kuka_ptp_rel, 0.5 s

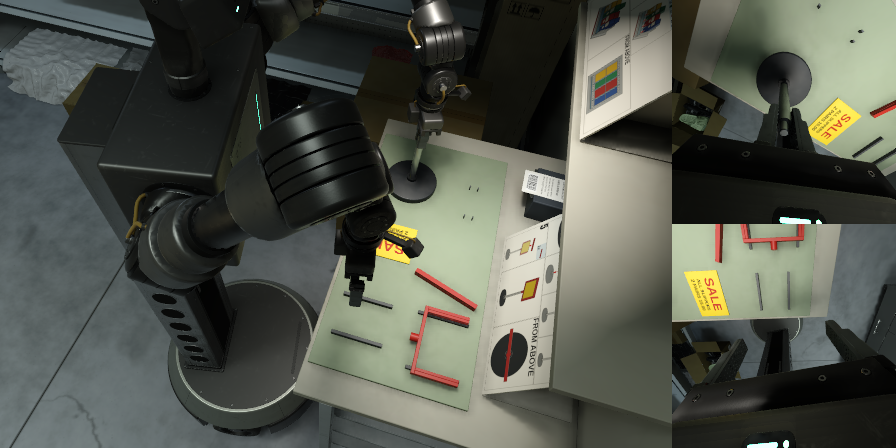R joints 146 11 -140 141 -30 15 -157, 351 -163 1160, 0 0 -100, 0 -100 0, 110. L joints 111 37 -125 115 -63 7 -5, 479 284 1043, 0 0 -100, 19 -98 0, 17. Torso joints 846. Base. Camera 334 -612 1996, -3 55 -84, 99 10 3

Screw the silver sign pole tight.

R: PTP_REL {A1 0.07, A2 0.03, A3 0.02, A4 0.02, A5 0.00, A6 0.06, A7 0.00}
L: PTP_REL {A1 0.09, A2 -0.03, A3 -0.08, A4 0.07, A5 0.01, A6 -0.03, A7 -44.08}
L: GRIP(0.3)
